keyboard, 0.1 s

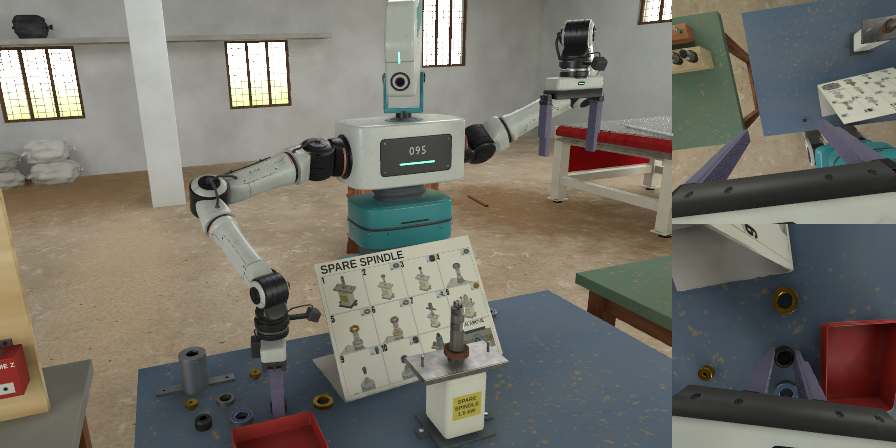R -144 673 944, 0 100 0, 11 0 -99, 33. L 547 211 1262, 0 100 0, -94 0 -33, 128. Base. Camera 689, -1 29 96, 100 4 0

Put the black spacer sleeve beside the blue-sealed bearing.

R> f1 x10
